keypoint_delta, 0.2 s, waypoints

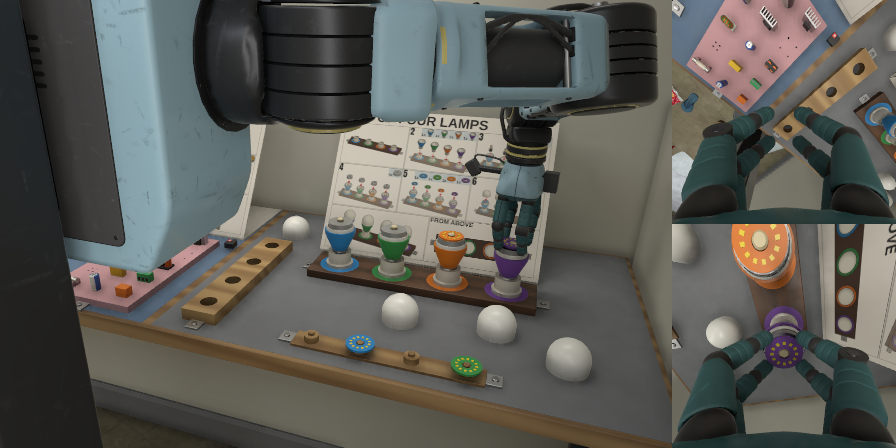R 294 358 821, 0 100 0, 49 0 87, 23, tips 19 -19 130, 19 20 131, -19 21 131, -19 -21 131. L -260 267 869, 0 100 1, 91 0 42, 19, tips 19 18 131, 19 -18 131, -19 -18 131, -19 18 131. Base. Camera 469, 0 38 93, 100 -1 0

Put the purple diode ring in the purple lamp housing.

R500501500495500489507500509t500492500i500507500m500507500r500493500 L500500500496500498504500502i500500500m500500499r500500500 B500500500
